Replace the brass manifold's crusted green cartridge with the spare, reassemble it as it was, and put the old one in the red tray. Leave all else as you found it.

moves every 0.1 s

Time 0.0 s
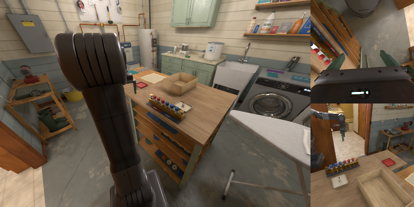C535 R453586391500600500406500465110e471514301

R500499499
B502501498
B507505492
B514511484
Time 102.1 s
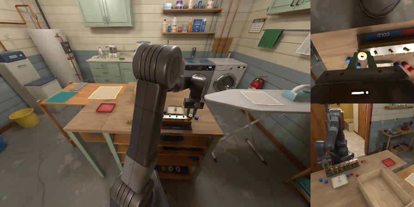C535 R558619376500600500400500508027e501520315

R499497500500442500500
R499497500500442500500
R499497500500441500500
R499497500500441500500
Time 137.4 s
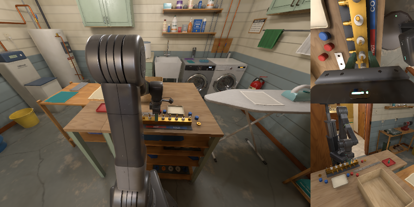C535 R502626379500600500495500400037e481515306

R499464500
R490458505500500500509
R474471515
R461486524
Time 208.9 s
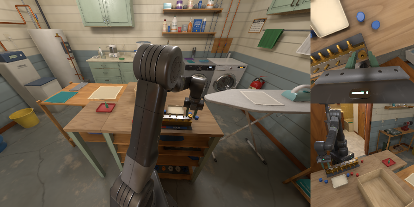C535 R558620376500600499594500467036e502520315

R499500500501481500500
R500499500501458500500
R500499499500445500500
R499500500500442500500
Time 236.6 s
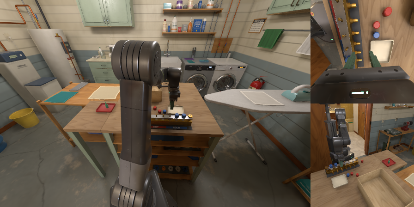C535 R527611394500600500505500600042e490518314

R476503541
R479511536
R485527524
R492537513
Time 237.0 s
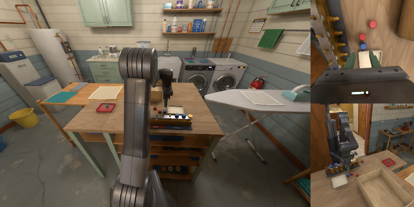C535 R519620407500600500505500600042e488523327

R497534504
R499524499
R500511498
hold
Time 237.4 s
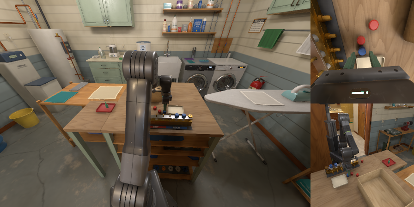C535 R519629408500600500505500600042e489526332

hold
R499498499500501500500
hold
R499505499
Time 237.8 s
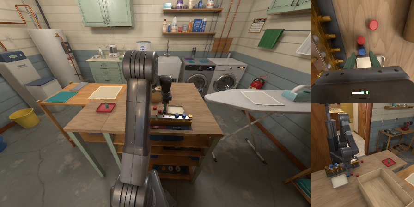C535 R519629408500600500505500600042e489526332

R500518499
R500525499
R500519499
R499509498
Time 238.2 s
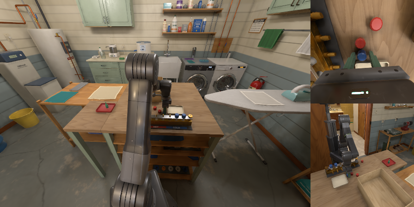C535 R519638408500600500505500600042e490528336

hold
R499500499
R500499499500500500460
R500499499500500500460
R500499499500500500460
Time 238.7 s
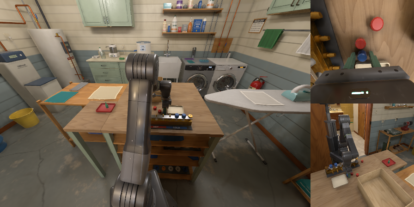C535 R519638408500600500505500600042e490528336

R499499499
hold
R499499499501500500490
R500499499501500500490
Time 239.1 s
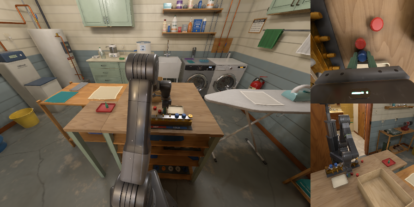C535 R519638408500600500505500600027e490528336

R500499499500500500490
hold
hold
hold
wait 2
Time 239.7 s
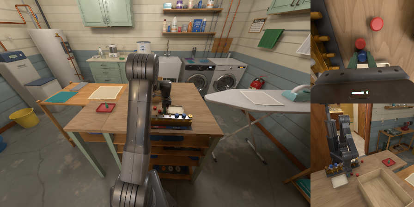C535 R519638408500600500505500600027e490528336

R499477499
R499455498
R500449497
R501455495
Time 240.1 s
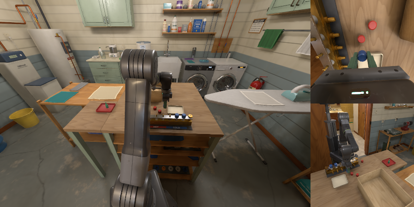C535 R519621408500600500505500600027e489524330

R503464484
R505473471
R506484462
R507494457
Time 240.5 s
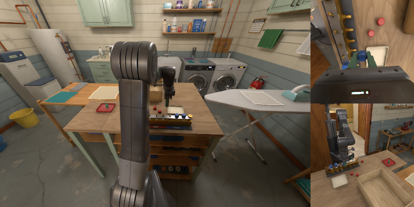C535 R521611395500600500505500600027e488519317

R508500455
R508502457
R506504468
R503505480
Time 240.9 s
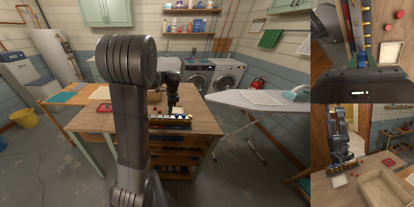C535 R524612380500600501505499600027e487515305

R501504491
hold
hold
hold
R500503499
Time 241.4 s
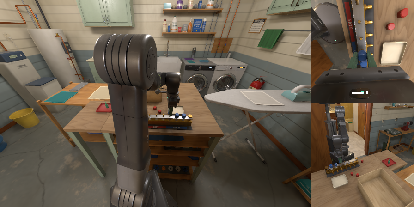C535 R525613378500600500505500600027e487514303

R500508499
R499510499
R499510500
R500511500
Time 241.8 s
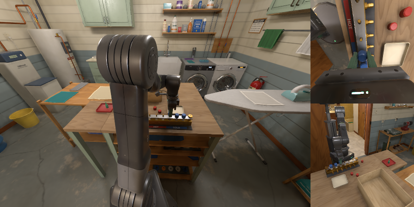C535 R525617377500600500505500600027e487515305

R500512499
R499508499
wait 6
R499499499500500500515
hold
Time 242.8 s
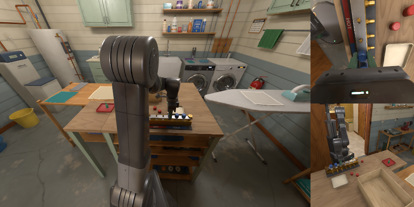C535 R525621377500600500505500600027e488515307

hold
R500500500
hold
hold
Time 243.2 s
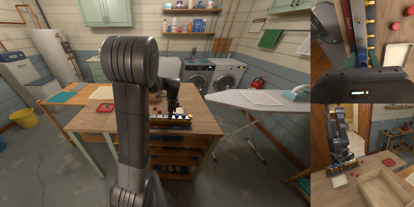C535 R525621377500600500505500600042e488515307

R499493499
R499477499
R496470506
R487480523
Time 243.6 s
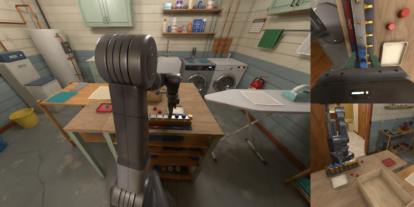C535 R525614378500600500505500600042e487514304

R480492537
R478498543
R478501543
R477504541
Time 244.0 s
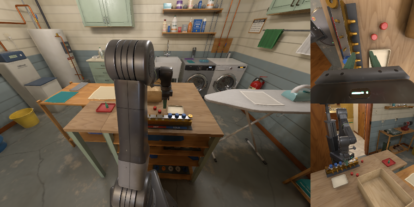C535 R515611396500600499505501600042e486518316

R480511536
R487527524
R493537513
R497534504
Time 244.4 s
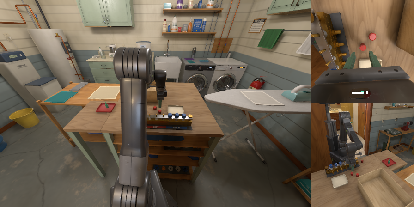C535 R509622408500600499505501600042e485524328

R499524499
R500511498
hold
hold
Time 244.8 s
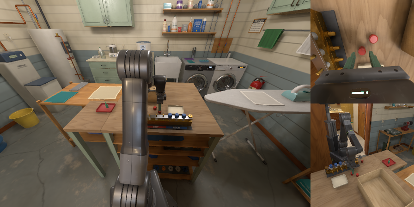C535 R509629409500600500505500600042e485525331

hold
hold
R500499498
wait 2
R500514499
R500527499
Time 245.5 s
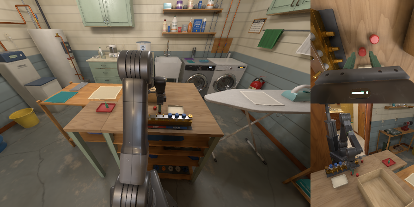C535 R509633408500600500505500600042e485526332

R500523499
R500512498
hold
R499500499
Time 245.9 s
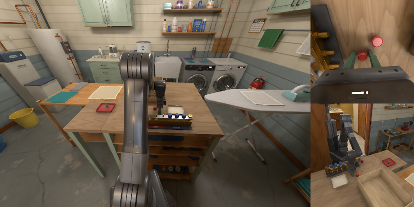C535 R509638408500600500505500600042e485527335

R499499499500500500460
R499499499500500500460
R500499499501500500460
hold
hold
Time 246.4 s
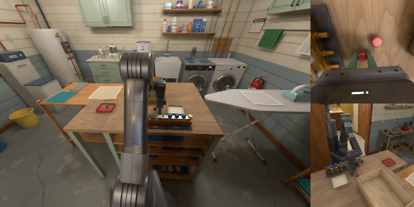C535 R509638408500600500505500600027e485527335

R499499499500500500490
R499499499500500500490
R500499499500500500490
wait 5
R499477499
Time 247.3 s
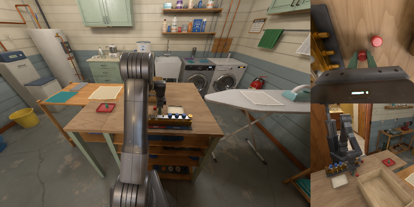C535 R509638408500600500505500600027e486527335

R499456499
R500450497
R500455496
R502463485
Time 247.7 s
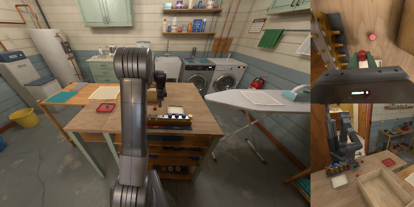C535 R509618408500600501505499600027e485522326

R504472472
R505484461
R505495456
R506500455
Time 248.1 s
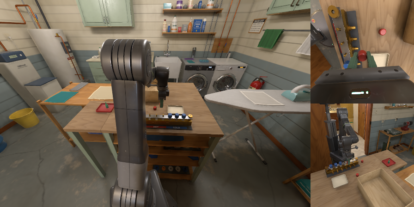C535 R511611392500600501505499600027e484516311

R506501458
R504503468
R502505480
R501504491
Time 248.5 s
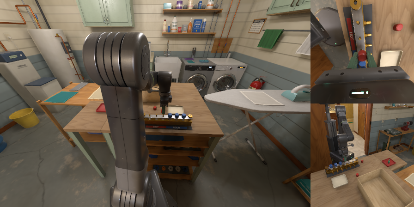C535 R513612379500600501505499600027e483514301

R500501497
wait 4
R499500500
hold
R500500500
R500500500
